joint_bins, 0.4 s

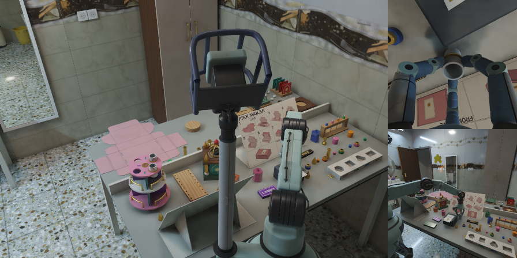R joints 7 65 49 1 61 -77, 665 -84 55, -1 0 -100, 35 94 0, 31, tips 0 -22 146, 21 12 146, -20 12 146. Torso joints 308. Base. Camera -887 164 1271, 82 14 -56, 15 -99 -4

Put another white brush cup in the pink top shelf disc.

128 114 131 128 139 127 29 128 128 128 128 128 128 128 128 128 128 128 128 128
